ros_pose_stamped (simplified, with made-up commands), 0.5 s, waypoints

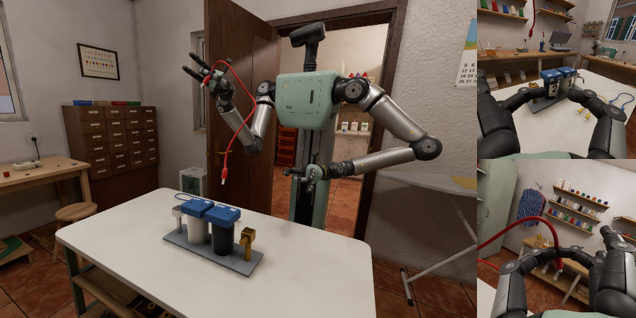R 684 -46 614, 85 50 17, 39 -80 45, 0, tips 0 -8 129, 23 75 146, 0 5 130, -23 76 146. L 436 127 254, 90 -44 0, -44 -90 1, 31, tips 0 26 129, 23 -103 129, 0 -24 131, -23 -103 129. Base. Camera 1166 494 521, -73 -63 -25, -66 75 2
right_pose: {position: {x: 0.6842, y: -0.0465, z: 0.6137}, orientation: {x: -0.565, y: -0.312, z: -0.764, w: 0.023}}
right_gripper: {position: 0.0000}
right_thumb: {thumb_x: 0.0000, thumb_y: -0.0082, thumb_z: 0.1291}
right_index: {index_x: 0.0230, index_y: 0.0755, index_z: 0.1460}
right_middle: {middle_x: 0.0000, middle_y: 0.0053, middle_z: 0.1302}
right_ring: {ring_x: -0.0230, ring_y: 0.0756, ring_z: 0.1460}
left_pose: {position: {x: 0.4358, y: 0.1272, z: 0.2540}, orientation: {x: 0.690, y: -0.158, z: 0.688, w: 0.162}}
left_gripper: {position: 0.0314}
left_thumb: {thumb_x: 0.0000, thumb_y: 0.0255, thumb_z: 0.1291}
left_index: {index_x: 0.0230, index_y: -0.1026, index_z: 0.1288}
left_middle: {middle_x: 0.0000, middle_y: -0.0236, middle_z: 0.1308}
left_ring: {ring_x: -0.0230, ring_y: -0.1026, ring_z: 0.1288}
base: {forward: 0.0000, left: 0.0000, turn_left: 0.000}

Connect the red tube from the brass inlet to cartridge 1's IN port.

right_pose: {position: {x: 0.6631, y: -0.0538, z: 0.6082}, orientation: {x: -0.544, y: -0.270, z: -0.792, w: 0.065}}
right_thumb: {thumb_x: 0.0000, thumb_y: 0.0039, thumb_z: 0.1200}
right_index: {index_x: 0.0230, index_y: 0.0764, index_z: 0.1453}
right_middle: {middle_x: 0.0000, middle_y: -0.0147, middle_z: 0.1161}
right_ring: {ring_x: -0.0230, ring_y: 0.0765, ring_z: 0.1453}
left_pose: {position: {x: 0.4359, y: 0.1268, z: 0.2540}, orientation: {x: 0.690, y: -0.158, z: 0.688, w: 0.161}}
left_gripper: {position: 0.0317}
left_thumb: {thumb_x: 0.0000, thumb_y: 0.0258, thumb_z: 0.1295}
left_index: {index_x: 0.0230, index_y: -0.1035, index_z: 0.1292}
left_middle: {middle_x: 0.0000, middle_y: -0.0244, middle_z: 0.1311}
left_ring: {ring_x: -0.0230, ring_y: -0.1035, ring_z: 0.1292}
